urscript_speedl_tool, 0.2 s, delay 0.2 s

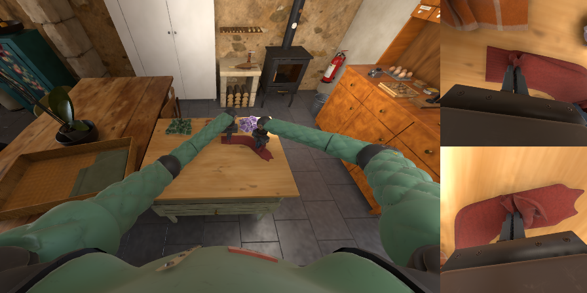R 259 809 670, 0 100 0, 58 1 -81, 3. L 62 808 747, 1 100 0, 100 -1 1, 4. Base. Head 0 50. Camera 1608, 0 77 64, 100 0 0

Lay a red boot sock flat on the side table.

speedl(in_tool([-0.010, 0.002, 0.004, 0.00, 0.00, 0.00]), a=5) # right
rq_move(255) # right
speedl(in_tool([-0.014, -0.001, 0.006, 0.00, 0.00, 0.00]), a=5) # left
rq_move(240) # left
set_base([0.000, 0.000, 0.00])
set_head([0.00, 0.00])
